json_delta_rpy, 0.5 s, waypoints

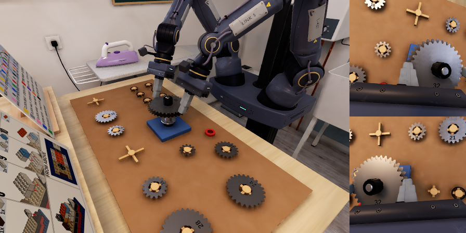R 561 -72 127, 37 17 -91, 13 -98 -14, 0. L 541 74 129, 40 -4 -92, 15 -98 11, 0. Base. Camera 876 525 482, -46 -69 -56, -83 56 0

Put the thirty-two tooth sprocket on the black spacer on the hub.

{"right": {"position": {"x": -0.8, "y": 0.9, "z": -1.7}, "rotation": {"roll": 0.9, "pitch": 0.0, "yaw": 0.5}}, "left": {"position": {"x": -1.1, "y": 0.4, "z": -1.8}, "rotation": {"roll": -0.9, "pitch": -0.3, "yaw": -0.3}}, "base": {"forward": 0.0, "left": 0.2, "turn_left": 0.0}}
